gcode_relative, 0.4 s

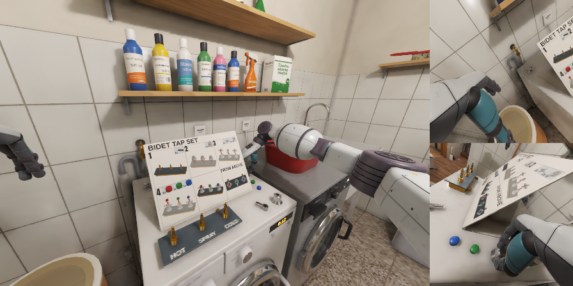R 827 -493 33, 0 1 -100, 25 97 1, 22, tips 21 35 153, 30 78 154, 5 77 154. L 643 223 262, 0 0 -100, -100 0 0, 119, tips 22 14 152, 30 -130 154, 6 -130 154. Base. Head -25 18. Camera 260 -40 433, 86 -40 -32, -42 -91 0

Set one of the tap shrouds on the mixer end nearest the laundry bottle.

T1 G91 G1 X-9.9 Y-14.2 Z35.5 A0.0 B0.1 C-3.4 S7.3
T1 M100 (thumb) 0.4 4.2 -1.0
T1 M100 (index) 0.5 -2.0 -0.8
T1 M100 (middle) 0.4 -1.6 0.1
